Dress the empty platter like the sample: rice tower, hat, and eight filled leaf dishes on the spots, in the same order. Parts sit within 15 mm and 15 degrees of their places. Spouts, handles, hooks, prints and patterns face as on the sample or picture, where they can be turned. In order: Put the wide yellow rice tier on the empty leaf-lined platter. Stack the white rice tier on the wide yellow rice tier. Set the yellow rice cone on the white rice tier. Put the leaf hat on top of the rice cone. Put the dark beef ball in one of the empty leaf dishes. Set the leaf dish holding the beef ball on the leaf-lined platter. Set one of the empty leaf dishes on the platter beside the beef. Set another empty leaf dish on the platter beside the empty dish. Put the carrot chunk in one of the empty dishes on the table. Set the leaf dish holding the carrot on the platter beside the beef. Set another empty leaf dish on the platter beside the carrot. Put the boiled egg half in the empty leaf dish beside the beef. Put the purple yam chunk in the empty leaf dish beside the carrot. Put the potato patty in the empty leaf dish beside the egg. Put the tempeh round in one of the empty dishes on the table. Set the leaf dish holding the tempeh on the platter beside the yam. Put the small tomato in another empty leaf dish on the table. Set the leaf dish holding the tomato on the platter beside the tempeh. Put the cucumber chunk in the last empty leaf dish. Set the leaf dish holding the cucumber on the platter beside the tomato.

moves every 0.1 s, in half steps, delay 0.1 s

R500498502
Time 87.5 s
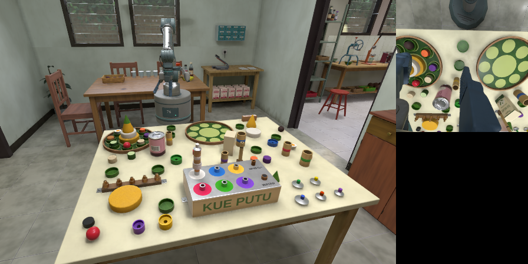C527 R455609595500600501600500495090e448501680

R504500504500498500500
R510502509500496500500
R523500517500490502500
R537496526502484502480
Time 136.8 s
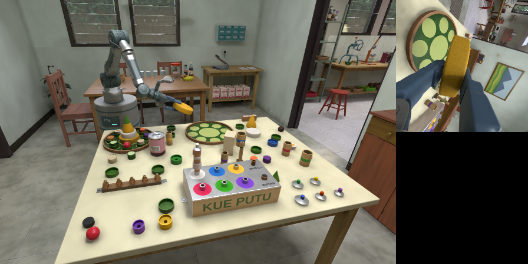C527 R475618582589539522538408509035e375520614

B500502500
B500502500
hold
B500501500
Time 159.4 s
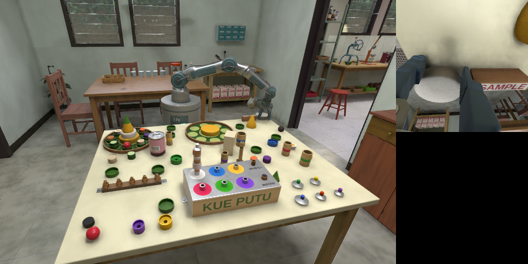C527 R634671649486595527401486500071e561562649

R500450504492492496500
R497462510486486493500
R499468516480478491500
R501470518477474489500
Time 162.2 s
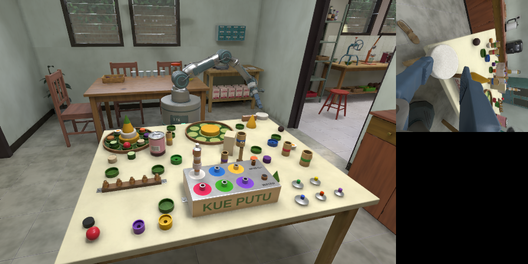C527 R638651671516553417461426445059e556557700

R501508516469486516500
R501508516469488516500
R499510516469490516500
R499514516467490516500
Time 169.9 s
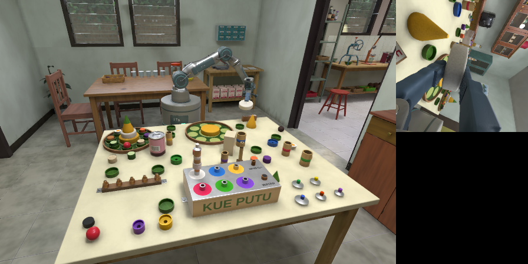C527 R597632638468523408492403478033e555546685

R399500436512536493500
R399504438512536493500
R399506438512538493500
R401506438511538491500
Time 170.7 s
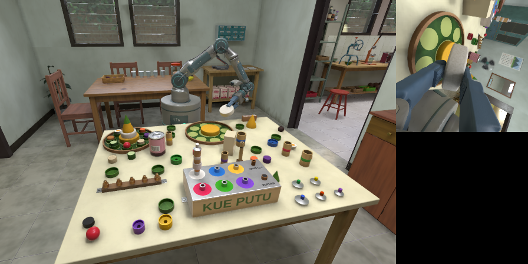C527 R557634611432543440467410472033e544530658

R405510441509536488500
R405510441507534488500
R407510443505534488500
R417510449503530488500
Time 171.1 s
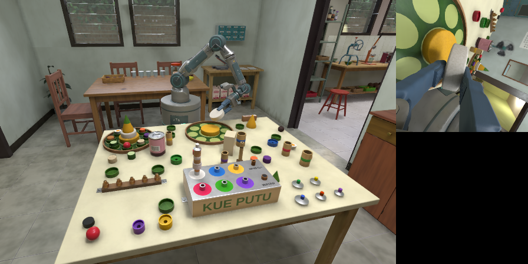C527 R535637597423553465451415478033e533524640

R430510456503526490500
R452508471502518494500
R471506484500510496500
R488502495
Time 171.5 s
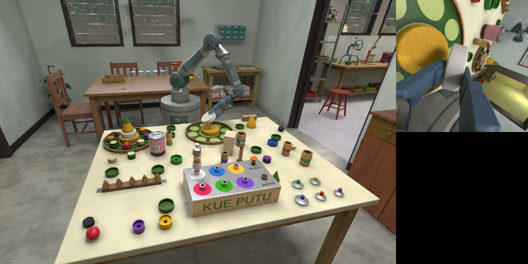C527 R523640589422559479443419485033e527523632

hold
R500498502500500500500
hold
R498498502
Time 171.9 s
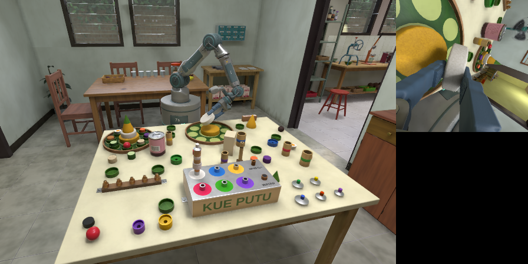C527 R522640588422559480442419486033e527523631

R500508504
R504518504
R506528504502500502500
R504530502
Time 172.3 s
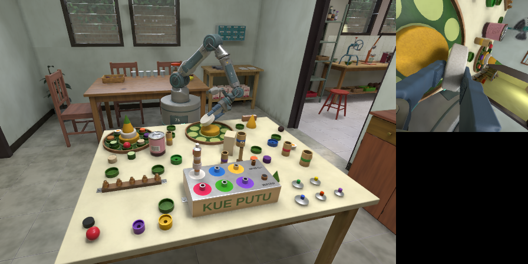C527 R522643588422559480442419486033e528525630

R500528502
R498520502500500498525
hold
R498502502
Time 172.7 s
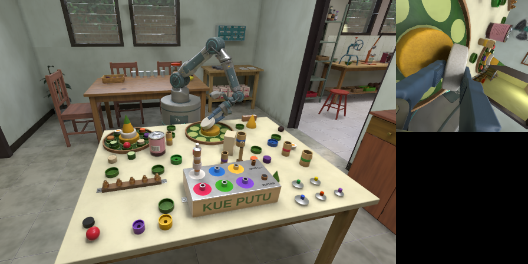C527 R523649588422559481443419485033e532529628

hold
R498498502
hold
hold
hold
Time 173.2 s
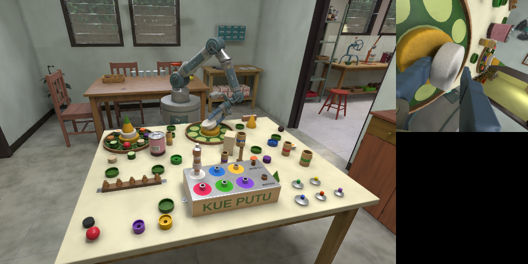C527 R523649588422559481443419485058e532529628

hold
hold
R498498506
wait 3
R498498502500500496507
R496498500500500492513
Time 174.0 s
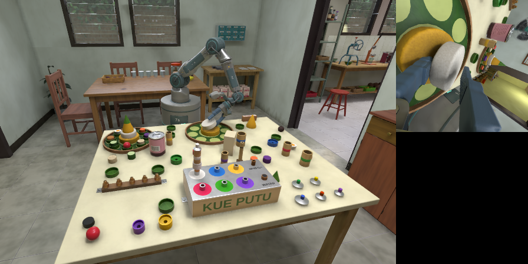C527 R523650589422559481443419485058e532529628

R494498500501500488500
R492498500503500488509
R492500500503500488500
R490500499503500490507
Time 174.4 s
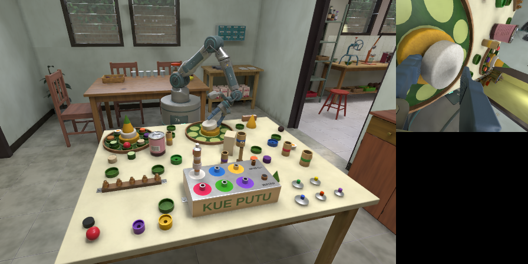C527 R522650588426565481437424484077e529526628

R490502501503500490500
R490502501503500490505
R490502499503500490500
R490502499503500490500
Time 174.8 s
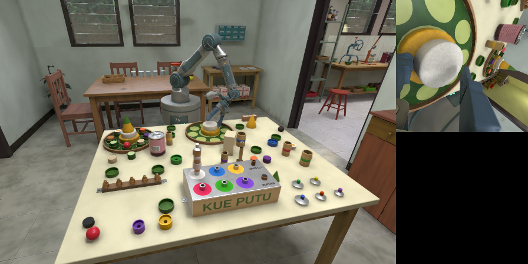C527 R520651588431570482432429483090e525523628

R498502502
R506500504
R512500505
R512498505
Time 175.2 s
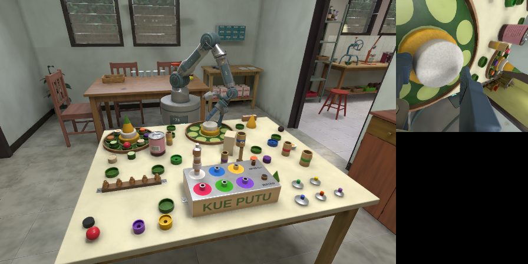C527 R520651588434573483429432482090e523522628

hold
hold
hold
R502488504
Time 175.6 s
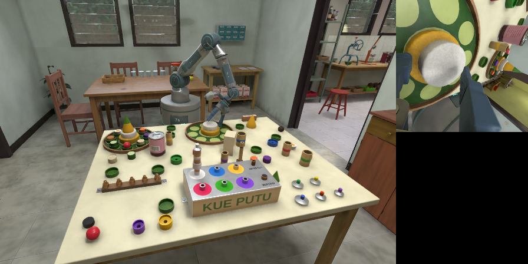C527 R522652588434573483429432482090e524523628

R508476504
R514466509498502496500
R519466513496506494500
R539474522493512488500
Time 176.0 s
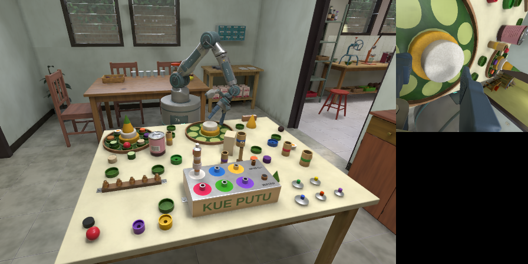C527 R524647589435574483428433483090e523521630

R560486529489518479500
R574494536487522475500
R578498540489526473497
R580500541489528473500
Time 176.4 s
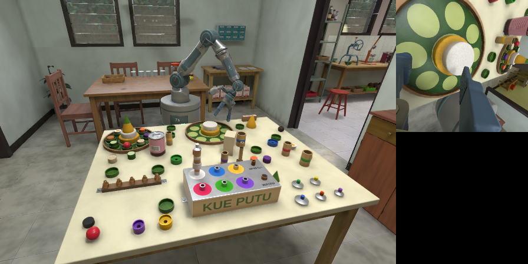C527 R539645596445582486417445501090e522517637

R582500541489528473500
R582502543491528473500
R584502543493528474500
R582504541495528474500
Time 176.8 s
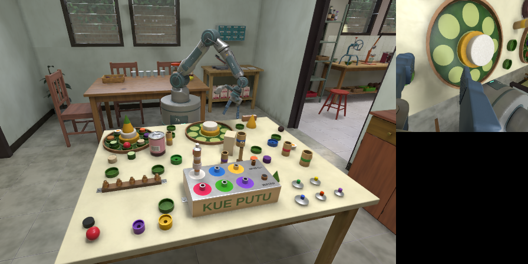C527 R555645604457590489411459519087e524517640

R584504541495530474500
R582504541495530474500
R582502541497530474500
R582502543499530474500
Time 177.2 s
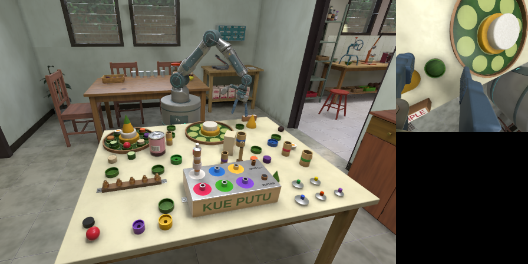C527 R572647612471596493411476540087e527518643

R582504543499532474500
R584506541501532474500
R582506541501530476500
R574508536503528478500
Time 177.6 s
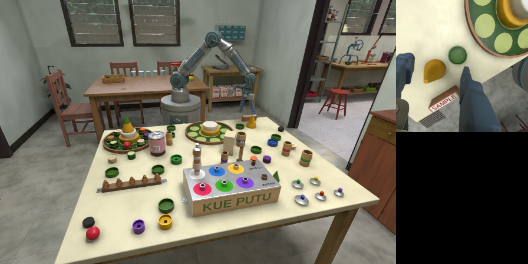C527 R590648620487599497420491559087e530520646

R562508534503524480500
R543510522503516486500
R525508515503510490500
R510504507
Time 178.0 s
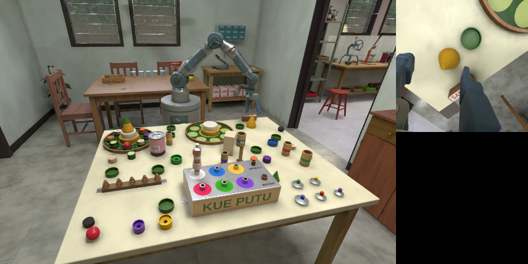C527 R602650626498600500430499571087e534522648

R502500502
hold
hold
R498506502
R498520502
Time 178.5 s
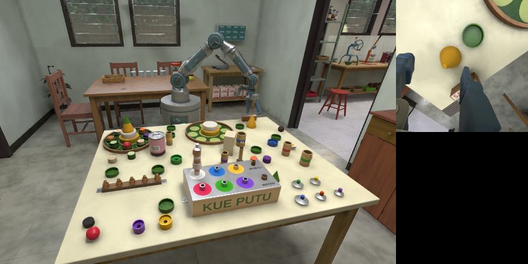C527 R603651626500600500430500571087e534523648

R496544504
R496562504
R496574504
R498576502
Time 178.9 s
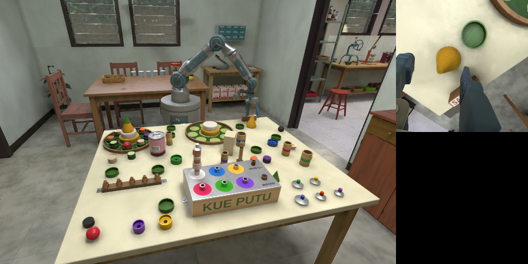C527 R602659626499600500430499571087e538527647

R498564500500500500500
R500546500
R500530500
R500520500
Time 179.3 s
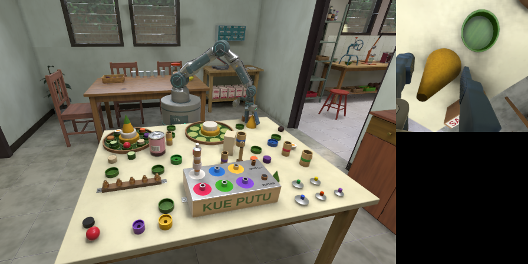C527 R602673626499600500430499571087e544535644

hold
R500500502
hold
R498498502500500500486
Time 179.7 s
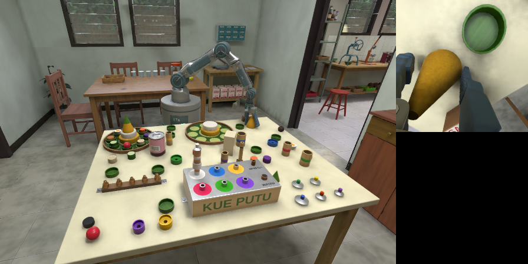C527 R602676626499600500430499571087e546537644

hold
hold
R498498502
hold
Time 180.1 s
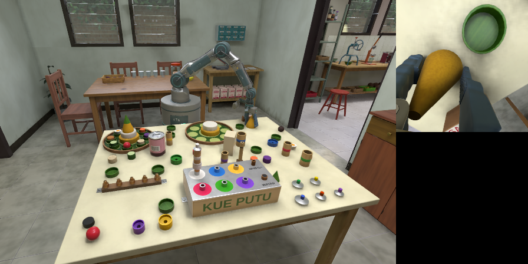C527 R603676626499600500430499571074e546537644

hold
R498486502
R494474500500502500500
R478452495500508500500
R457438488500516500500
R433434478498526500500
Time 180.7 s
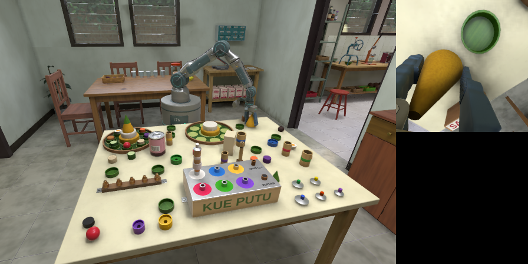C527 R601672625499600500432499573074e543533644

R416442471498534500500
R406452469500538500500
R402460468500538500500
R402466466500538502500
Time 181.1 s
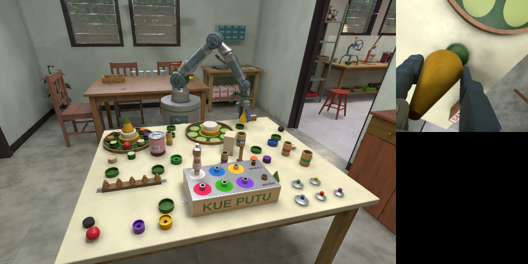C527 R585660619500600500450500586074e530521643

R402470466500538502500
R402472466500540502500
R402474468498540502500
R402476466498538502500
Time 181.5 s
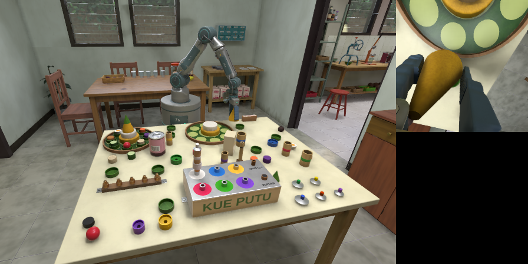C527 R565654612500600501475499597074e517512640

R402478466498538500500
R402478466500538500500
R402480468500538502500
R412482469498536502500
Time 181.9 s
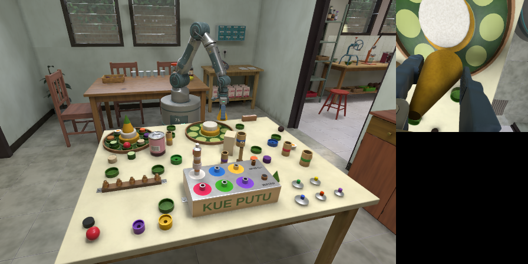C527 R543649604500600501507499600074e501505639

R423486474498530502500
R447494483498520502500
R467500490498512502500
hold
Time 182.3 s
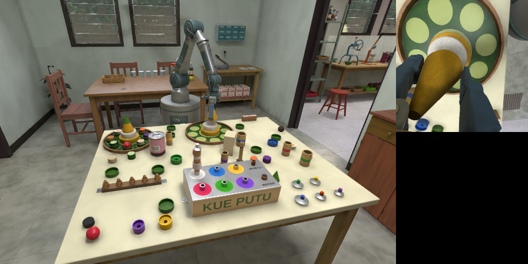C527 R530647599500600500524500597074e495503639

R494498500
hold
hold
R496508500
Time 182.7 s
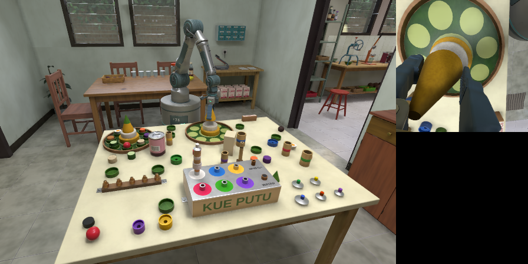C527 R528648599499600500527500596074e494503638

R496518500500500500500
R496528500
R498528502500502500500
R496526504
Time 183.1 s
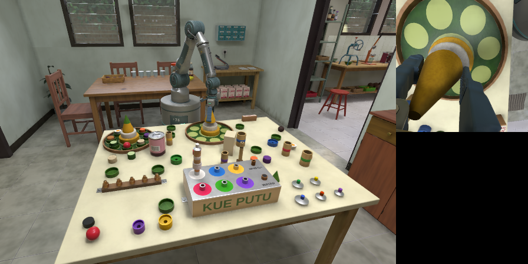C527 R528653598499600500527500596074e497505635

R498518502500500500508
R498510502
hold
R498498502
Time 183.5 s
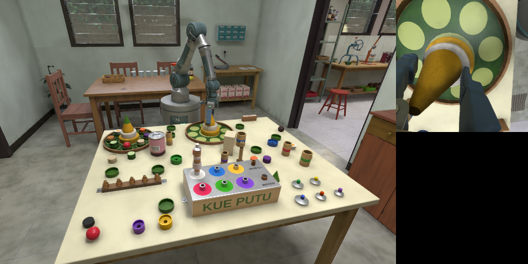C527 R528657598499600501527500596082e499507632

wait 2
R498488504
R500474506
R500450506
R498428504
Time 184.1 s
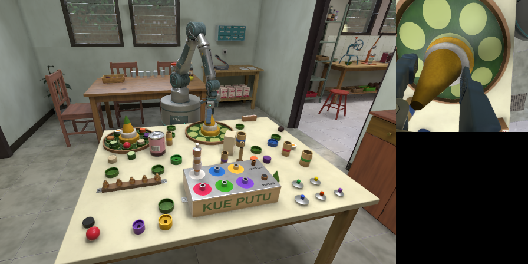C527 R528654599499600501527500596082e498506634

R496408498500502500500
R492398492500504500500
R483404479500510500500
R474420462498518500500
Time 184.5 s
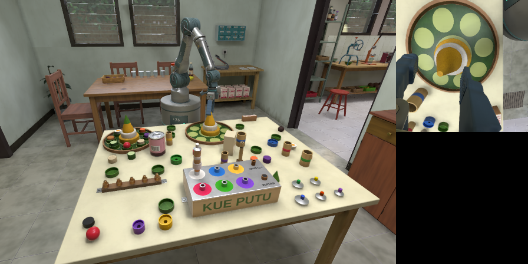C527 R528637598499600500528500596082e488500645

R461452444498526500500
R452480429498532498463
R446504421498536498500
R447520419496538498500
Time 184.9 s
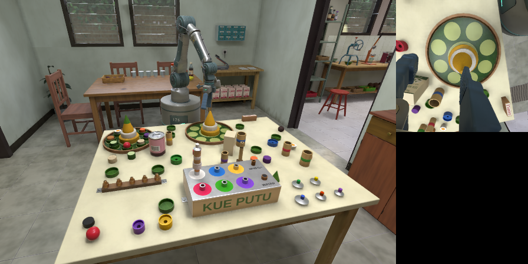C527 R521626587500600499544500590082e482498647

R445530419496538500500
R445536419496538498500
R445542417494536498500
R445546417494536498500
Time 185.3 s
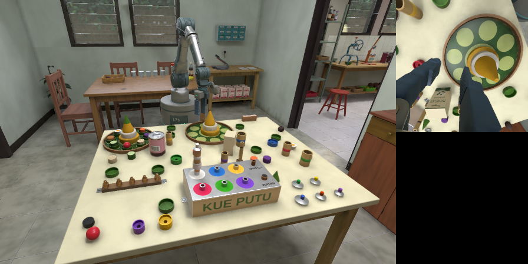C527 R510632570502600498567500575045e482502635

R445548419496538498500
R444548421496538498500
R450544429496534498500
R459536440496528498500
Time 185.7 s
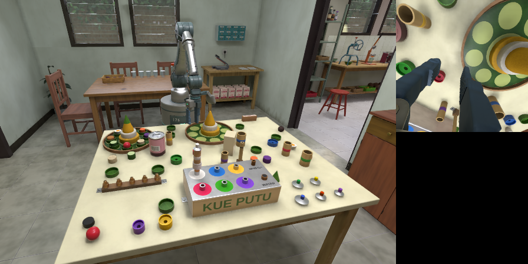C527 R499642552503600496584500554045e480508620

R472526458496518498500
R483518477498510498500
R492508492498506500500
hold
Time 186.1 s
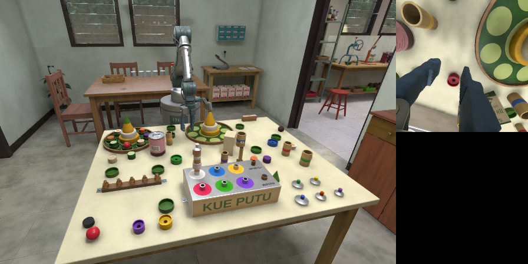C527 R493648543504600494591499542045e478514611

R500498502
hold
hold
B499503500
B496509500
